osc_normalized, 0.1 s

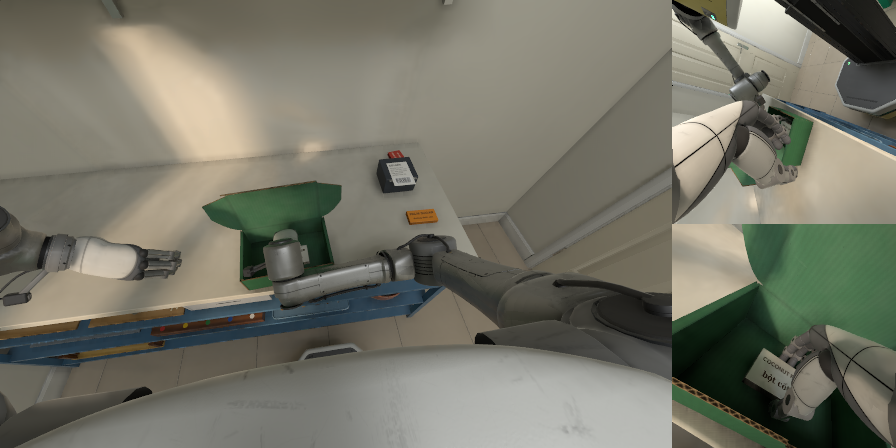R 462 96 819, 0 0 -100, 100 7 0, 62, tips 12 11 134, 25 89 135, 7 89 135, -12 89 131. L 405 357 977, 46 -18 -87, 36 93 0, 35, tips 14 -25 134, 25 -76 135, 6 -77 135, -11 -77 132. Base. Head -8 56. Camera 124 -7 1479, 55 -8 -83, -14 -99 0

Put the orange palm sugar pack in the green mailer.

[0.000, 0.000, 0.000, 0.000, 0.000, 0.000, -0.35, 0.000, 0.000, 0.000, 0.000, 0.000, 0.000, 0.000, 0.000, 0.000, 0.000, 0.000, 0.000, 0.000, 0.000, 0.000, 0.000, 0.000, 0.000, 0.33, 0.000, 0.000, 0.000, 0.000, 0.000, 0.000, 0.000, 0.000, 0.000, 0.000, 0.000, 0.000, 0.000, 0.000, 0.000, 0.000, 0.000]
